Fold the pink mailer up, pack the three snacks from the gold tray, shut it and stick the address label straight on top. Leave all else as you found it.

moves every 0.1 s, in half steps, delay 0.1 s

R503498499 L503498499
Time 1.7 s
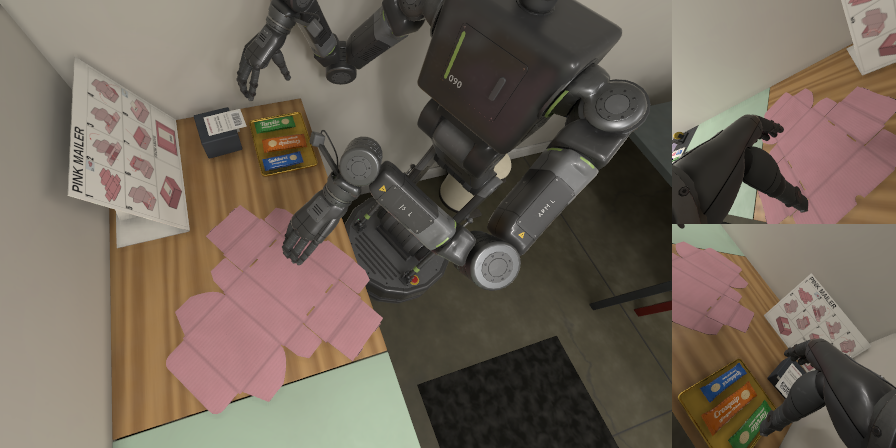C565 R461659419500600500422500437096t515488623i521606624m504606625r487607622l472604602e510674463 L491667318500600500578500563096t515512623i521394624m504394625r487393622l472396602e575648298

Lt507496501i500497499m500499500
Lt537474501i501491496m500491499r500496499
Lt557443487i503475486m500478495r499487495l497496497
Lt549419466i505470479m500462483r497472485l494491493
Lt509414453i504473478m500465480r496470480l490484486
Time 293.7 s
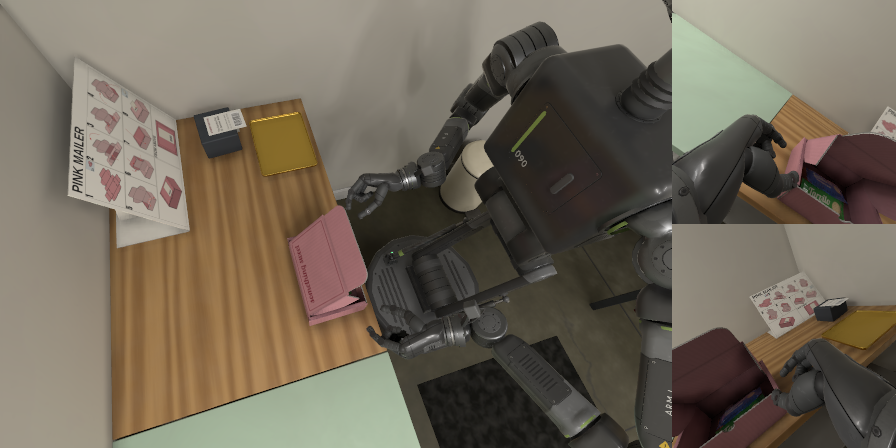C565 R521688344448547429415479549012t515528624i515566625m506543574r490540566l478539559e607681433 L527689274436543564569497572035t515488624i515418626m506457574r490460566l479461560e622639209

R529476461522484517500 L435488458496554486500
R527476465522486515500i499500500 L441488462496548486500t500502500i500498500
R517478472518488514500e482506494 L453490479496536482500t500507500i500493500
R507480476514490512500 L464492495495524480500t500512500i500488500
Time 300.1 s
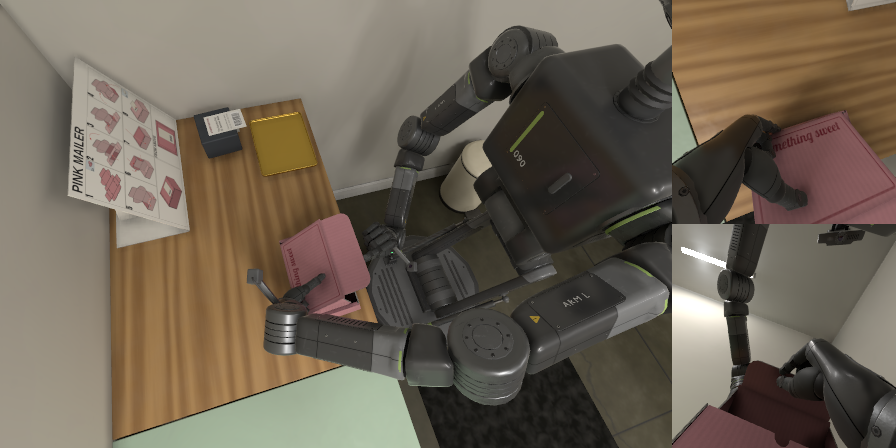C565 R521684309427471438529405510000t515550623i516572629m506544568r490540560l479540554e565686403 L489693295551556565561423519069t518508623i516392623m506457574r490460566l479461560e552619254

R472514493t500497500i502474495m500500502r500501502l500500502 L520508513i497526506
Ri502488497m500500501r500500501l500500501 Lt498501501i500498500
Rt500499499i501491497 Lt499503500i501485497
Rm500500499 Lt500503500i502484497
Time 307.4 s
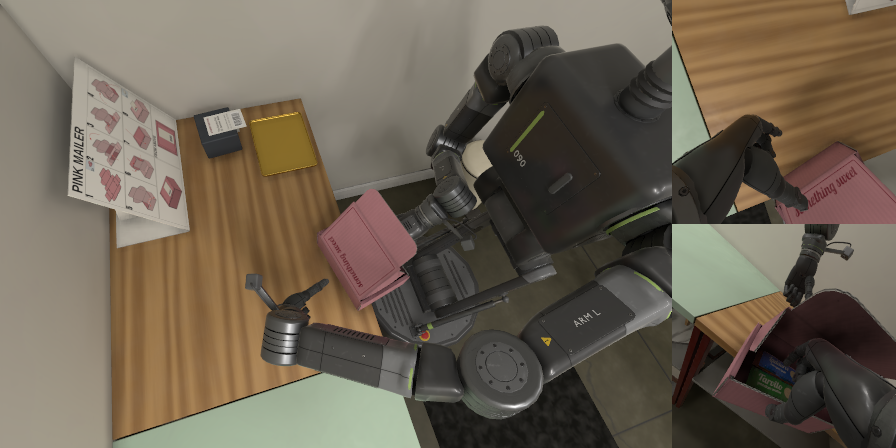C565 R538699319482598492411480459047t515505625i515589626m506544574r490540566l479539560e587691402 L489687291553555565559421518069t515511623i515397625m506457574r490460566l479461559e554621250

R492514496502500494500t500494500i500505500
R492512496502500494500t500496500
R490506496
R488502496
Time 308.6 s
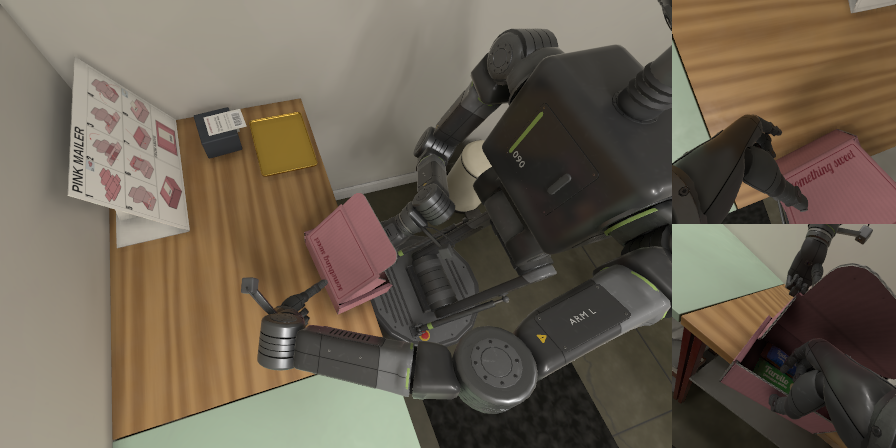C565 R528703316486599493410485459013t516528623i517566625m506544571r490540563l479539557e577690399 L489687290553555565559421518069t515511623i515397625m506457574r490460566l479461559e554621250

R488498498t499477500r500500502
Rt500493500r500500501
Rt501501500
hold
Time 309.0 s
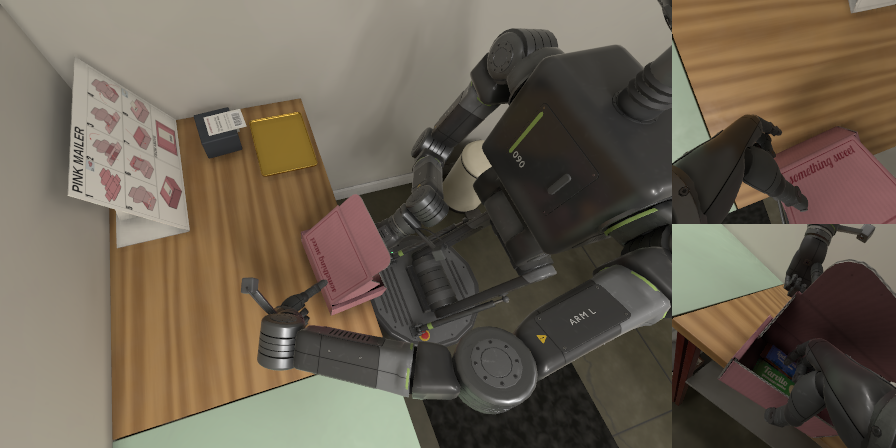C565 R526703315486599493410485459049t515503624i515590625m506544574r490540566l479539559e576690398 L489687290553555565559421518069t515511623i515397625m506457574r490460566l479461559e554621249

R502498500t500501500
hold
L502498502
R500498500
L504498502
hold
R502498500
hold
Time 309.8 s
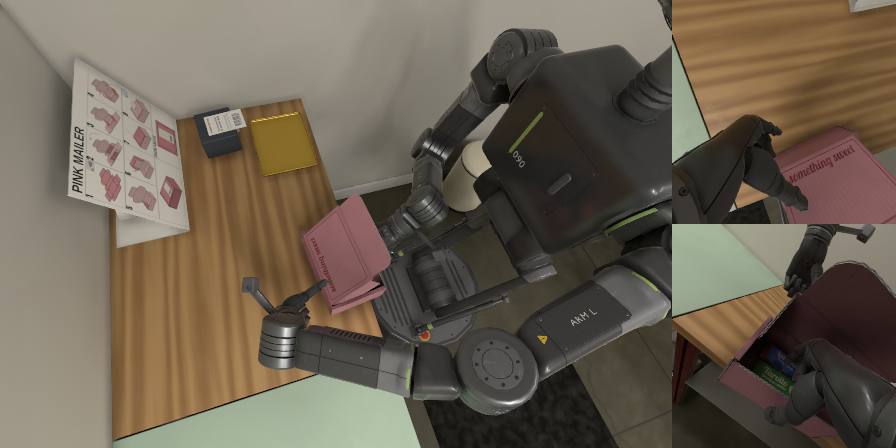C565 R526703315486599493410484459048t515504624i515590625m506544574r490540566l479539559e576690398 L490688291553555565559421518069t515511623i515397625m506457574r490460566l479461559e554621249

R498500502t500503500i500497500
R492500502t500511500i500488500m500500498r500500499l500500499e480494509
R484502502t500501500i500498500m499500500r500500501l500500501e472492509 L500498502
R480502499500498500500t500499500i500501500m500500501r500500501 L498498504500500498500
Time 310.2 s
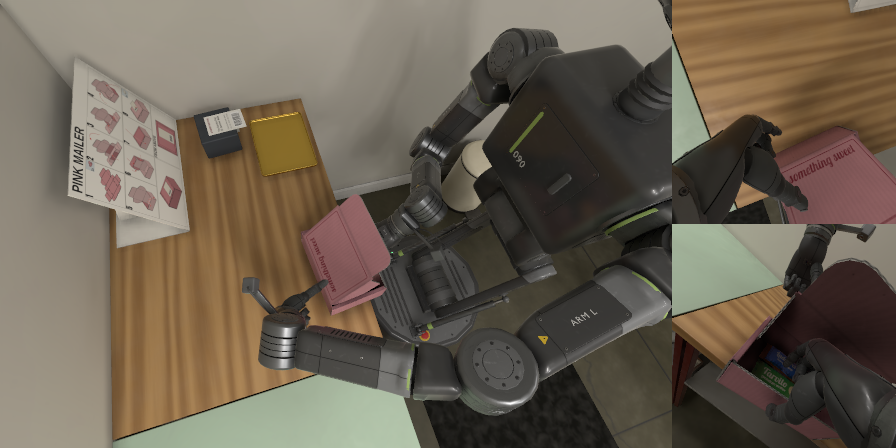C565 R523703315486599493410485459040t515509624i515584625m506544574r490540566l478539559e573689399 L489688291553555565559421518069t515511623i515397625m506457574r490460566l479461559e554621249

R480500497t500498500m500500501l501500501 L498498506
R480498495500500500500 L500498506502500496500
R478498495t500503500i500496500r500500499l500500499 L500498508
R478498493t500501500i500499500e474490497 L498498506500500496500
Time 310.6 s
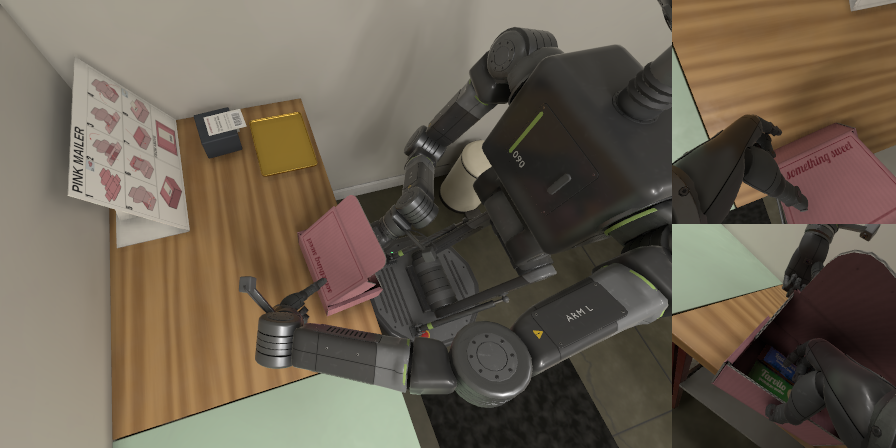C565 R518703314486599493410485458041t515508624i515584625m506544574r490540566l479539560e570688398 L489687292554553566557420518069t515511623i515397625m506457574r490460566l479461559e553622252

R478498493t500502500e472490499 L498496506
R478498495e478492497 L498498506502502498500
R478498495t500502500r500500501l501500500 L498498506502500498500
R478498493 L498498506502500496500
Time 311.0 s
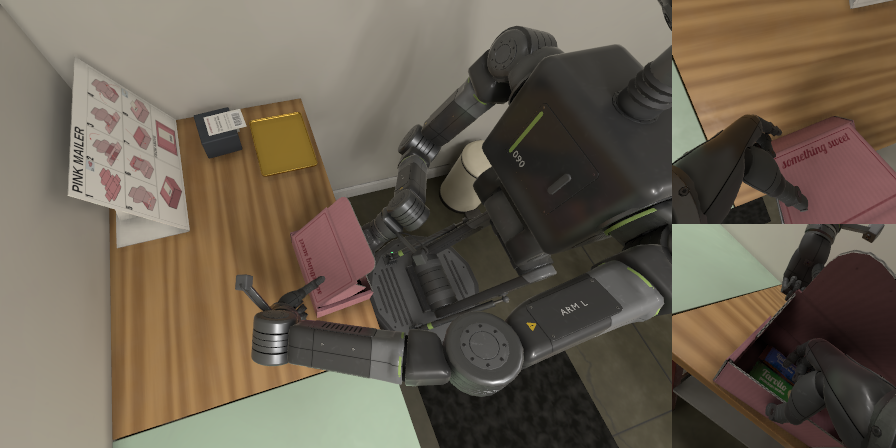C565 R514703312486599493410485458041t515508624i515584625m506544574r490540566l478539559e565687397 L488688293555551566556419517069t515511623i515397625m506457574r490460566l479461559e552623255

R492492498498500504500t500503500i500496500 L500496506
R518484510496500510500t500515499i501484499m500500498r500500498l500500499
R540472515490500514500t501526496i502474496m500500497r500500497l500500497
R550460515482498518500t503537490i504464489m500500497r500500497
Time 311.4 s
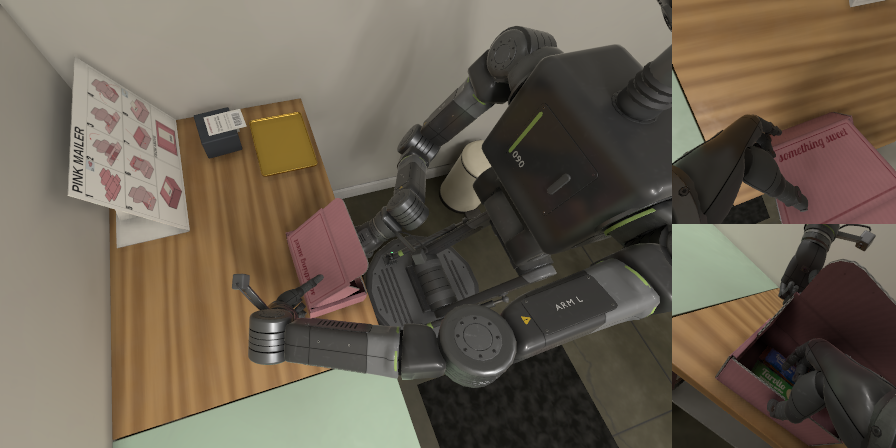C565 R517699313479597488412476459010t516528622i517563623m506544572r490540564l479539557e568687399 L488687293556550566554418516069t515511623i515397625m506457574r490460566l479461559e551623257

R552450515476498519500t500495501i499504501m500500502r500500502l500500502
R552442515472498519500t499489503i498513504
R548434517473498521500t498487504i498515505m500500502r500500502l500500502
R547428519473498521500t499498501e533498545
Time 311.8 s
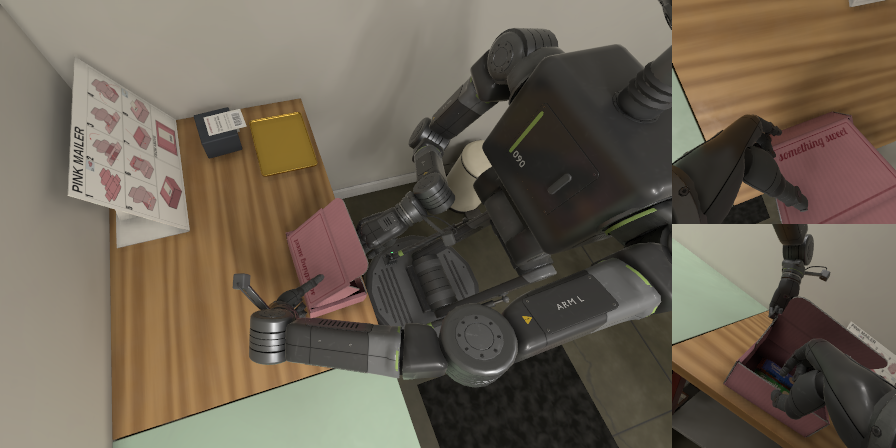C565 R526688316467590472417459464017t515524624i515569625m506544574r490540566l479539560e578689408 L488687293556550566555418516069t515511623i515397625m506457574r490460566l479461559e551623257

R536424515472498519500
R518418508472496519500
R500416500474496519500t500503500
R486418494478498517500t501509499i501494499m500500499r500500499l500500499
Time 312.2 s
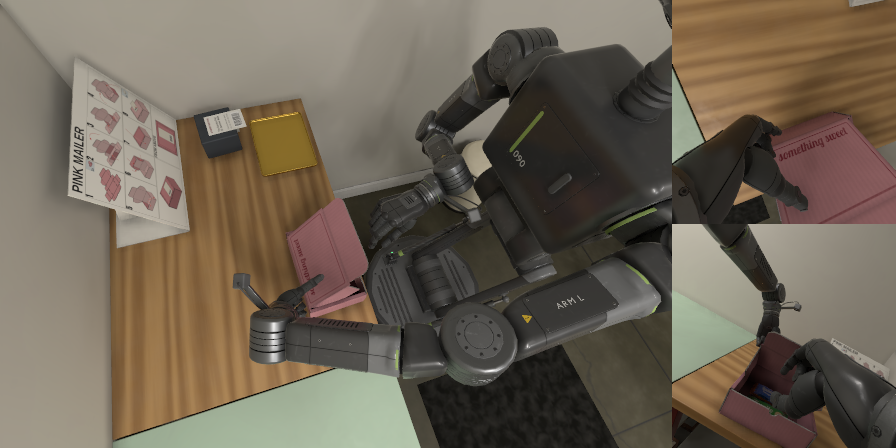C565 R529669317455576453425439473015t515526624i515569625m506544574r490540566l478539559e580688414 L488687293556550566555418516069t515511623i515397625m506457574r490460566l479461559e551624258

R472422487482500514500t500503500i500498500m500500501r500501500l501500500e463498477
R461424481484498512500t501508498i501492498m500500498r500500498l501500499
R466442485488498508500t499496501i499502501m500500501r500500501l500500501
R484472494i499503501
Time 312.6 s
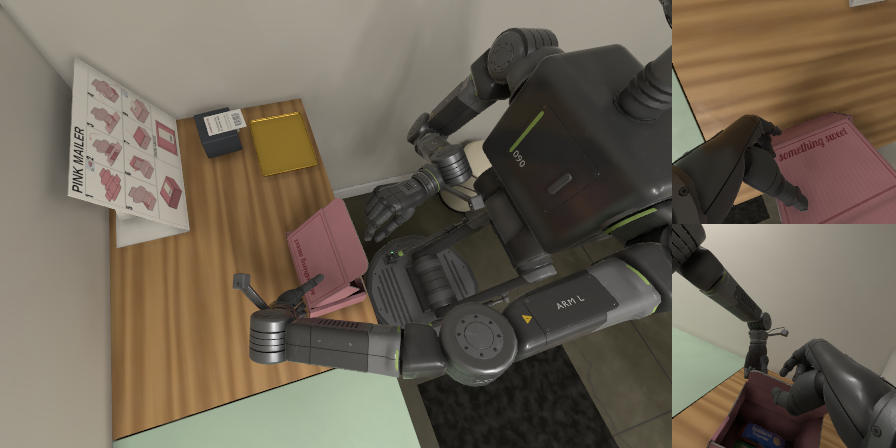C565 R522655313451568446430432478010t515530624i516565625m506543574r490540566l479539559e572687408 L488687293556550566554418516069t515511623i515397625m506457574r490460566l479461559e551623258

Rt499494501r500500501
R504498502
hold
hold
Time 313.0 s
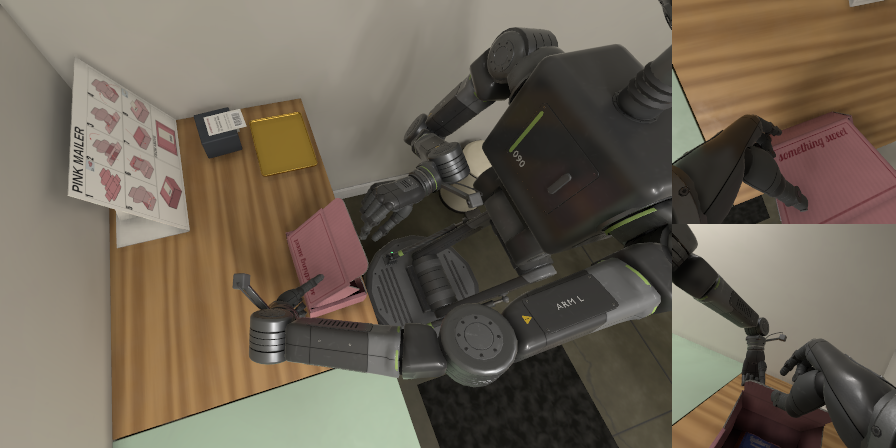C565 R522655314450568446430432478015t515526624i515568626m506543574r490540566l478539560e572687408 L488687293556550566555418516069t515511623i515397625m506457574r490460566l479461559e551623257

R496504502t500498500i500502500 L502506512500498500500
R492506506500498500500 L505514524500496500500
R490510508500496500500t500496500i500504500 L507516528500494500500
R488510506498496500500t501498500i500502500 L507514526
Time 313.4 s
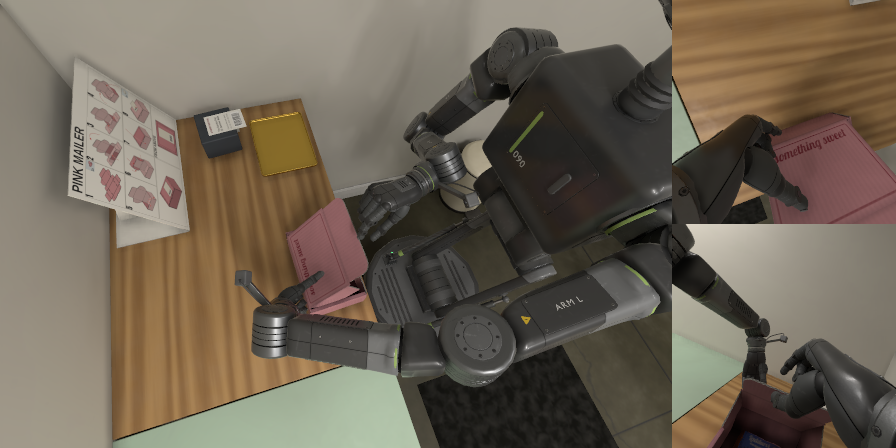C565 R520657314451568445431432477018t515524624i515570626m506544575r490540566l478539560e571687411 L488690297554550567554418518069t515511623i515397625m506457574r490460566l479461559e551624257

R484518500 L504512518
R480526495500498500500t500501500i499499500 L504508512500498500500
R478530491i500499500 L504506508
R480528493 L504504508e500494500
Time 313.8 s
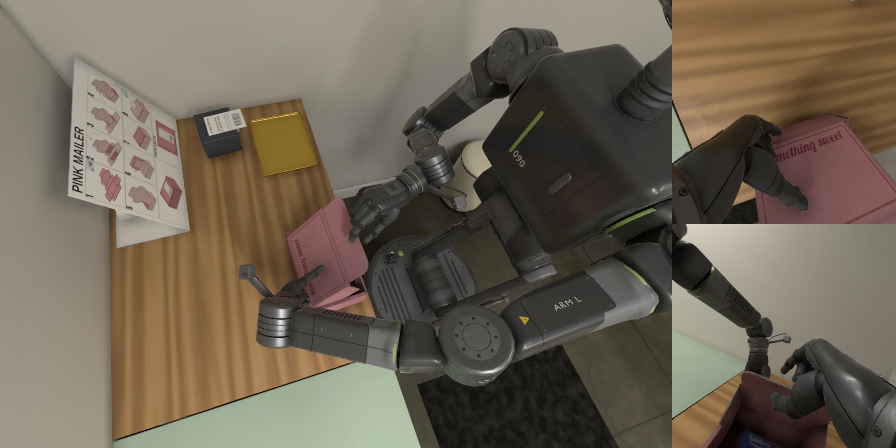C565 R515663313452568444431432476019t515524624i515571626m506544575r490540566l478539560e571686414 L489693300553550568553418519069t515511623i515397625m506457574r490460566l479461559e551626257

R490516496 L504502504
R498504498
R502498500
Rt500502500i500496500
Rt500504500i500494500
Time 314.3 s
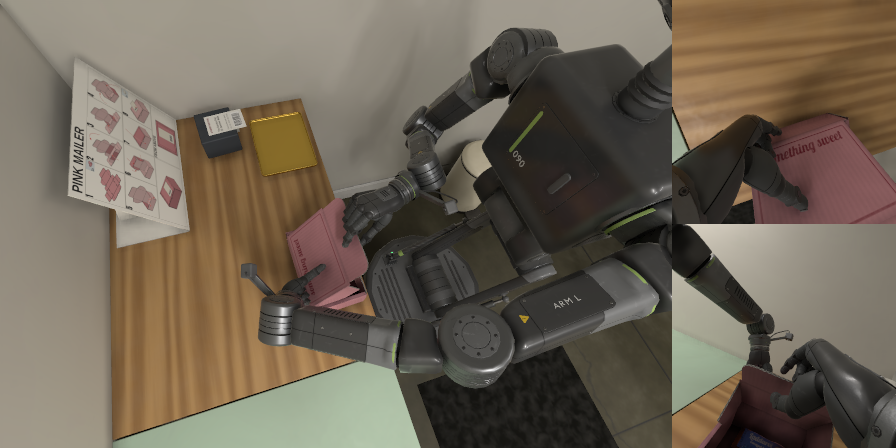C565 R514665313452568444431432476019t515524624i515570626m506544575r490540566l478539560e571686414 L489693301553550568554418519069t515511623i515397625m506457574r490460566l479461559e551625257

Rt500504500i500494500
Rt500504500i500494500
Rt500504500i500494500
Rt500504500i500494500
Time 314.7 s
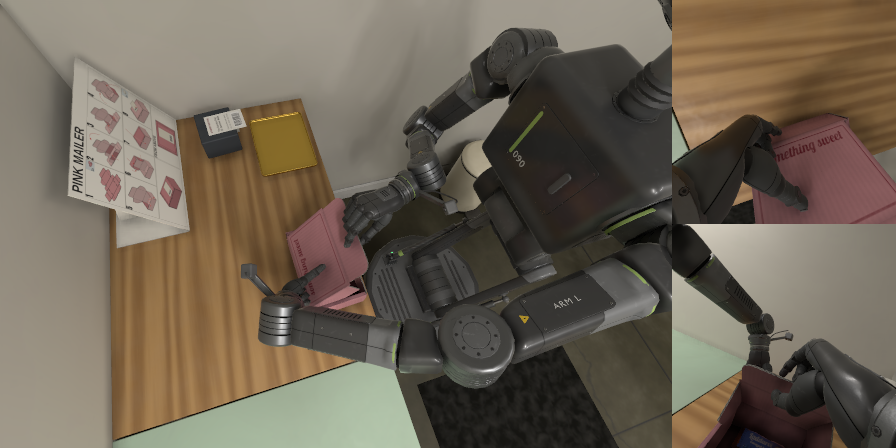C565 R514664313452568444431432477009t515529624i516562626m506544575r490540566l478539560e571686414 L489693301553550568554418519069t515511623i515397625m506457574r490460566l479461559e551625257

Rt500504500i501493500
Rt500504500i501493500
Rt500504500i501493499
Rt500504500
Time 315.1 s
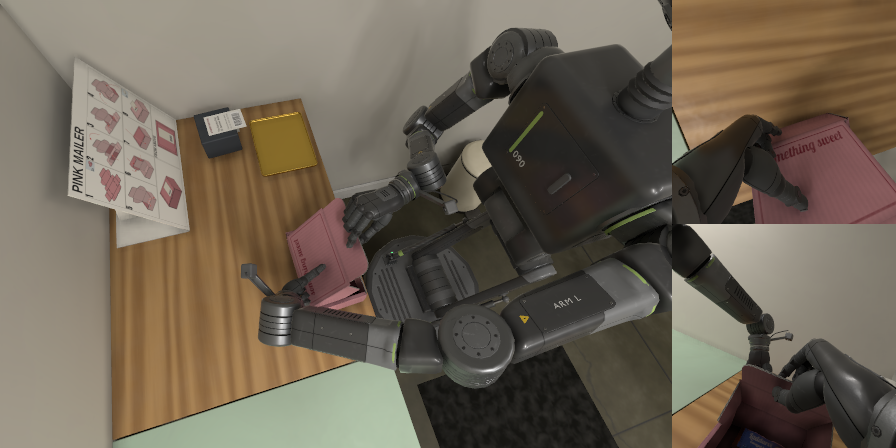C565 R514664313452568444431432477001t515534624i516555626m506544575r490540566l478539560e571686414 L489693301553550568554418519069t515511623i515397625m506457574r490460566l479461559e551625257

Rt500504500
Rt500504500i499500500
Rt500505498i501495498m500500499
Rt501516494i503483493m500500497r500500497l501500498
Rt503525488i506473485
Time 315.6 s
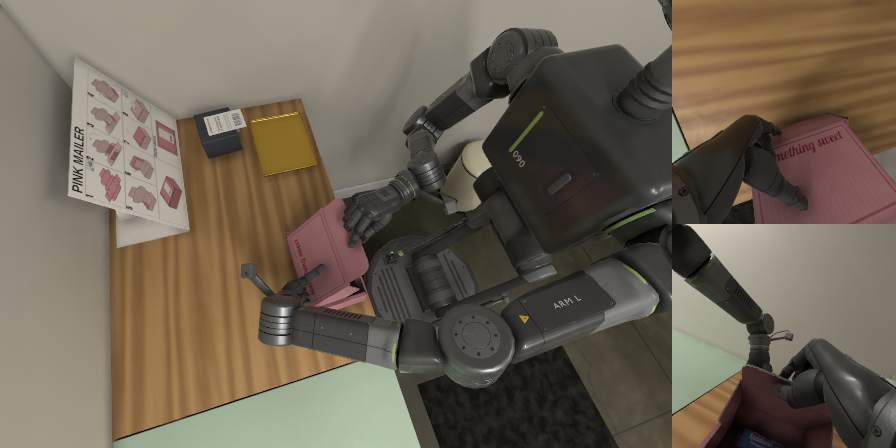C565 R514665313452568444431432477000t515538624i518551625m506544573r490540566l479539559e571686414 L489693301553550568554418519069t515511623i515397625m506457574r490460566l479461559e551625257

Rt503528487i505471484m500500497r500500497l501500497
Rm500500497r500500497l501500497
Rm500500497r500500497
Rm500500497r500500497l500500498
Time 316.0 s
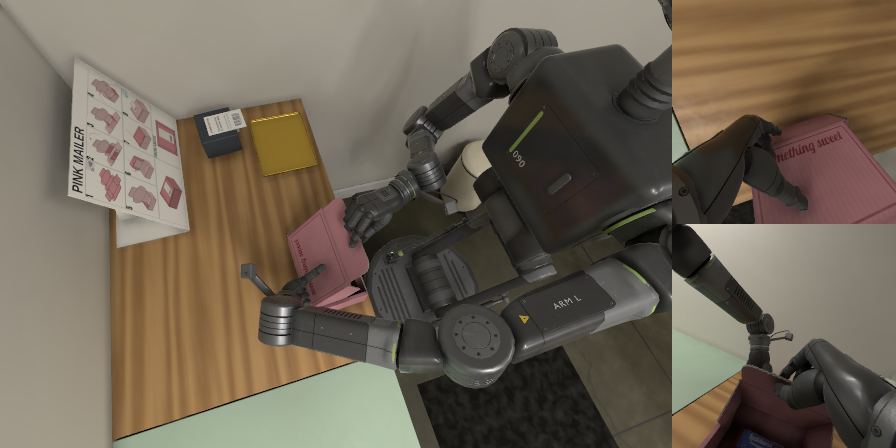C565 R514664313452568444431432477000t515539624i517550625m506544570r490540562l479539556e571686414 L489693301553550568554418519069t515511623i515397625m506457574r490460566l479461559e551625257

Rm500500497r500500497l500500498
hold
R502500500500500502500m500500497r500501497l500501498
R508506504494502514500 L506500502498500504500
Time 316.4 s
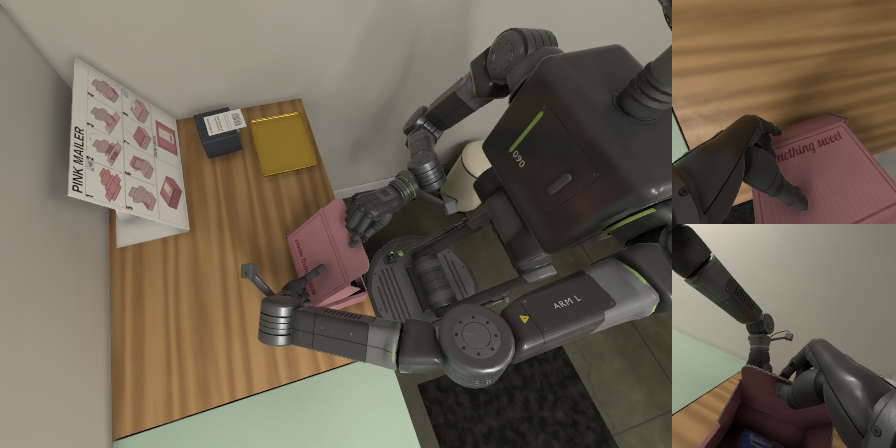C565 R514664313452567444431431477000t515539624i517550625m506544566r491540558l479540553e571686414 L489693301553550568554418519069t515511623i515397625m506457574r490460566l479461559e551625257

R516512506489502528500e563510522 L508500504498502506500
R520518505489500536500t504528487m500501498r499501499l500501499e583512520 L510500504498502506500
R520518505489500536500e594512506 L510500504498500506500
R516516504489500532500e598512487
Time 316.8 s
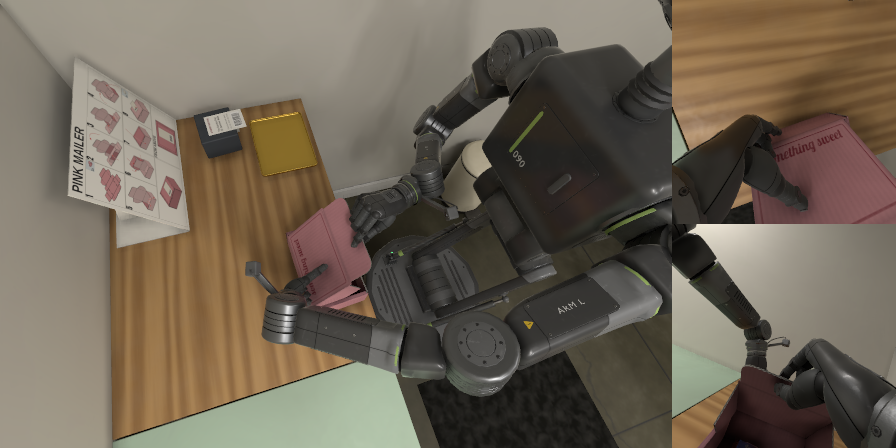C565 R516666314440553440446418482000t515539624i517550625m506544564r490541557l479541552e587688417 L491693301552553567557420519069t515511623i515397625m506457574r490460566l479461559e553623253

R512512504491500528500t504527487r500502499l500501499e583508480
R510516502493500526500e558504486
R510518502493500526500e512498508 L502500500
R510518500491498528500e463492531 L502500502498500502500
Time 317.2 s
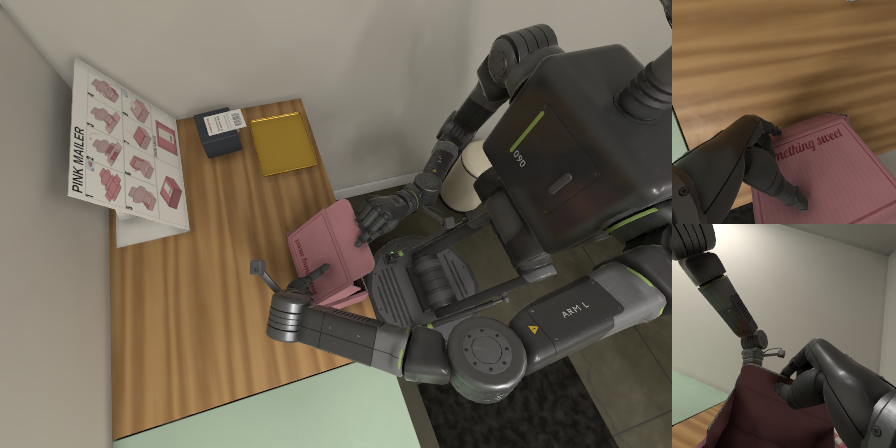C565 R519670315430534438465407489000t516540623i517551625m506545563r490543556l478542551e598689415 L491694301551554567558421520069t515511623i515397625m506457574r490460566l479461559e553623253

R508516502489498532500
R508518502489498534500
R506522502489500536500
R504526500487500538500
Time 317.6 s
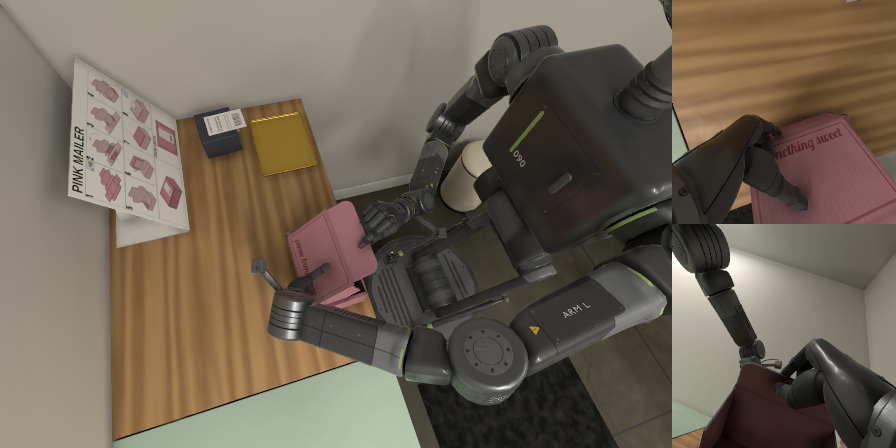C565 R520673315425511435488401496000t516540623i517551625m506545563r490543556l478542551e585687421 L491694302551555566558421520070t515511623i515397625m506457574r490460566l479461559e553623252

R502528498487500538500
R500528498489500536500
R496534498489500534500
R490544496489500532500t503525488e451500453
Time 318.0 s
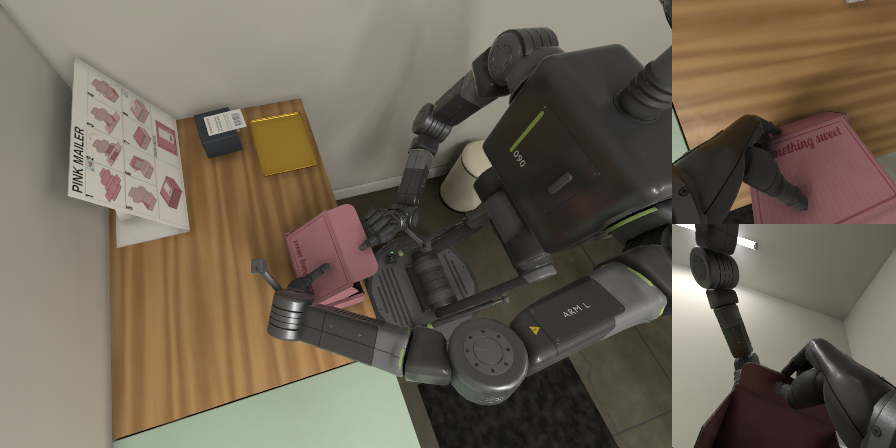C565 R521677315425489435511401504000t516540623i517552625m506545563r490543556l478542551e575687416 L491694301550555567559422520071t515511623i516395624m506457574r490460566l479461559e553623252

R482548494493500524500e447496453
R474546493498500514500e451494457 Li499503501
R474534493e467496469 Li498505502
R482516496500502500500 Li498506502
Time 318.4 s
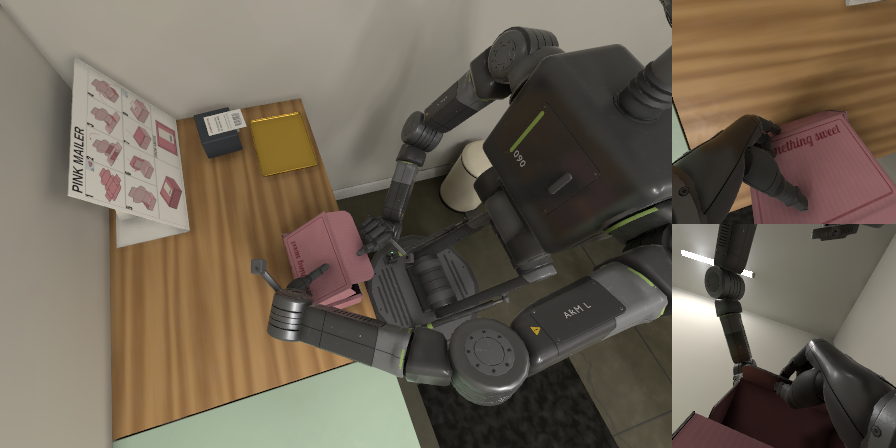C565 R519685314428474435527404509000t515540623i517552625m506545563r490543556l478542551e567686407 L490693301550556566559422521072t515511623i516392623m506457574r490460566l479461559e553623252

L508502504i498507502
Li498508502
R494502500t504525488i506472484 Li498509503
R496504500504502494500t502513495i503486494 L508502504500500498500
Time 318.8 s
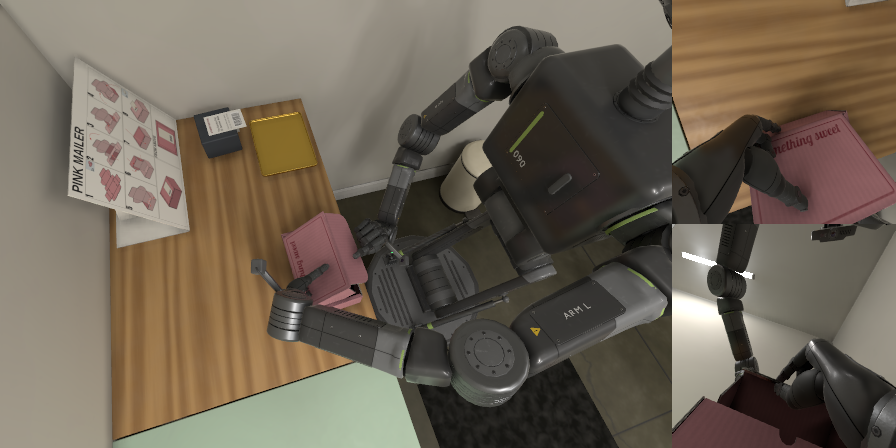C565 R518686314428473436527404510000t515539624i517551625m506545563r490543556l478542551e566686407 L490693301550556566559422521072t515511623i516391623m506457574r490460566l479461559e553623252

R498508502506502486500t500500499i500501500 L508502504500500502500i497511503
R500512502507502480500t499499500i499501500 L510504504500502502500i497511503
R500510502509502480500i497501500 L510502504498502502500i498508502
R498508502509502478500 L510502504498502502500i499505502
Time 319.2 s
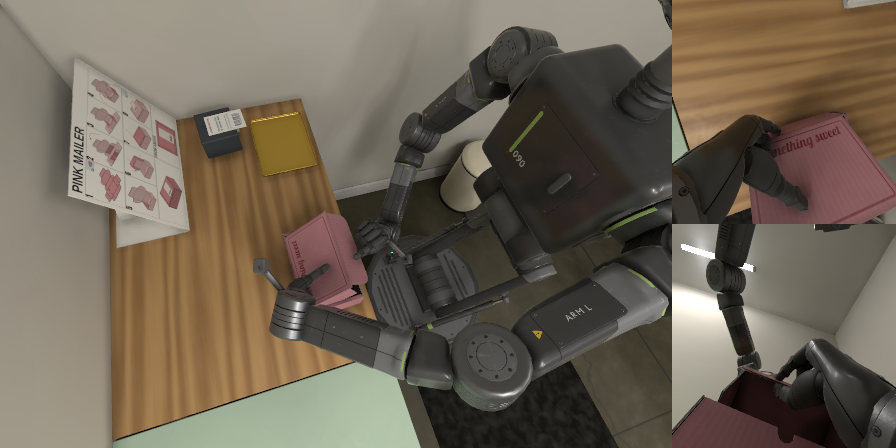C565 R518688314426482435518402507000t514537624i517556626m506545563r490543556l478542551e569686410 L491694301549557566562424521071t515511623i515395624m506457574r490460566l479461559e554622250

R496508502511502472500t501500500 L508500504498500502500i500505502
R496508502511502468500t501494500i499504498m500500502r500499502l500499501 L508500504498500502500
R496508502511500468500t501493500i498505497m500498504r500498504l501498503 Lt500499500i500506502
R496510502511500468500i498502497m500497504r500499504l501498503 L506502504500502500500t500495502i500506502
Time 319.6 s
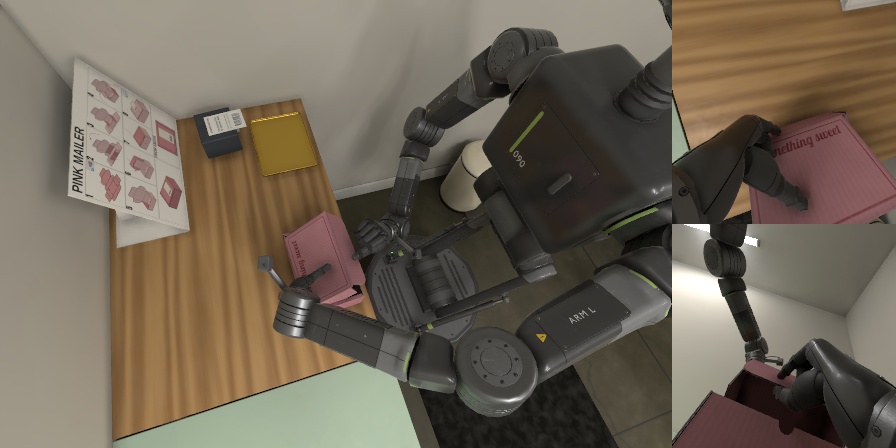C565 R518691314425504434495400499008t515531624i516564626m506544565r490542558l478541552e573686416 L491694301547560565564426522070t515511623i515395624m506457574r490460566l479461559e554621249

R498508500511502468500t500496500i498502498m500498504l501499506 L506502504500502502500t500492502i500507502m500500498r500499498l500500498
R498508502513502466500t500494500i499504498m500501506r500498504l500499504 L508502504498500502500m500500497r500500497
R500506502513500464500t500498500i499503499r500498504l500499504 L508500504498500502500m500500497r500500497l501500497
R498504502513500464500t500497500i499504499l500500502 L508500504498502504500t499498501i499505502m500500497r500500497
